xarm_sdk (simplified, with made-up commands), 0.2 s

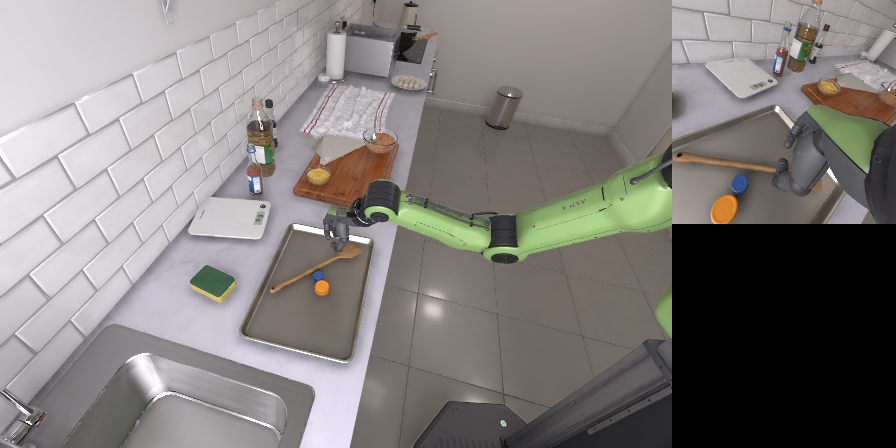R 576 -361 70, 22 21 -95, 39 -91 -11, 9, tips 18 30 107, 18 64 108, 6 44 74, -10 40 66. Camera 578 220 698, -1 -72 -69, -100 -4 6
arm.set_servo_cartesian([576.3, -361.3, 70.2, -173.6, -16.3, 21.5])
arm.set_gripper_position(80)
arm.move_thumb(17.6, 29.7, 106.8)
arm.move_index(18.1, 63.8, 108.1)
arm.move_middle(6.4, 43.7, 74.2)
arm.move_ring(-9.7, 40.4, 66.1)

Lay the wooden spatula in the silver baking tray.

arm.set_servo_cartesian([571.6, -366.6, 81.0, -174.2, -15.7, 21.4])
arm.set_gripper_position(78)
arm.move_thumb(17.5, 29.6, 106.8)
arm.move_middle(6.4, 43.7, 74.4)
arm.move_ring(-9.8, 40.3, 65.5)
